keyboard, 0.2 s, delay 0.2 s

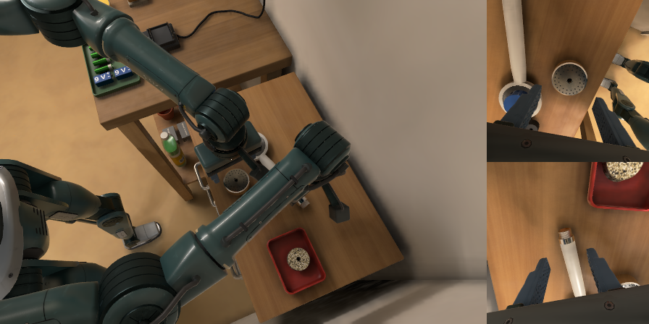R 90 577 175, -1 100 2, -78 1 -63, 51. L -49 564 218, -1 100 0, -88 -1 -48, 71. Base. Camera 636, -4 92 38, 100 5 0

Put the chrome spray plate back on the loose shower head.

-
